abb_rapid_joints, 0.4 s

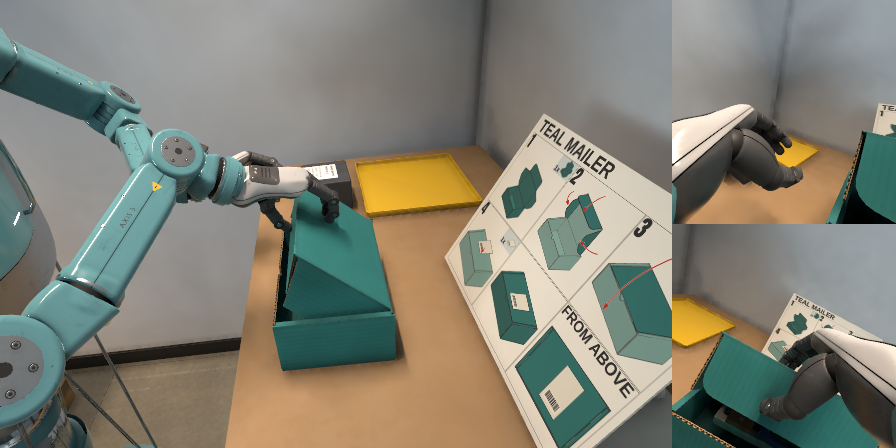R joints 41 8 -53 98 -8 -74 70, 554 15 163, 33 27 -91, 94 -15 30, 51, tips 16 12 124, 21 77 125, 4 80 125. L joints 43 44 -84 111 -41 -81 156, 519 191 141, 82 -33 -46, -52 -76 -39, 31, tips 15 -24 124, 21 -69 125, 4 -69 125. Torso joints 354. Base. Camera 516 -589 512, 11 85 -52, 98 -19 -9
T_ROB_R: MoveAbsJ [41.1,7.5,-52.6,98.4,-7.9,-74.3,69.7], vmax, fine, tool0;
T_ROB_R: g_MoveTo 51.2;
T_ROB_R: Set_thumb [16.2,11.9,124.3];
T_ROB_R: Set_index [21.4,76.7,125.3];
T_ROB_R: Set_middle [4.3,79.6,125.0];
T_ROB_L: MoveAbsJ [42.5,44.0,-84.0,111.4,-41.4,-80.9,156.5], vmax, fine, tool0;
T_ROB_L: g_MoveTo 30.7;
T_ROB_L: Set_thumb [14.7,-23.7,124.4];
T_ROB_L: Set_index [21.1,-69.3,125.2];
T_ROB_L: Set_middle [3.8,-69.4,125.1];
Set_torso [354.2];
Set_base [0.0,0.0,0.0];

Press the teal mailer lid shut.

T_ROB_R: MoveAbsJ [32.6,10.0,-59.6,97.6,-32.4,-63.4,81.9], vmax, fine, tool0;
T_ROB_R: g_MoveTo 36.0;
T_ROB_R: Set_thumb [15.6,16.4,123.9];
T_ROB_R: Set_index [21.3,76.1,125.2];
T_ROB_R: Set_middle [4.2,76.9,124.7];
T_ROB_L: MoveAbsJ [44.3,53.4,-88.1,111.5,-46.8,-76.5,150.3], vmax, fine, tool0;
T_ROB_L: g_MoveTo 30.2;
T_ROB_L: Set_thumb [14.8,-23.8,124.4];
T_ROB_L: Set_index [20.7,-69.9,125.2];
T_ROB_L: Set_middle [3.7,-69.5,125.0];
Set_torso [353.3];
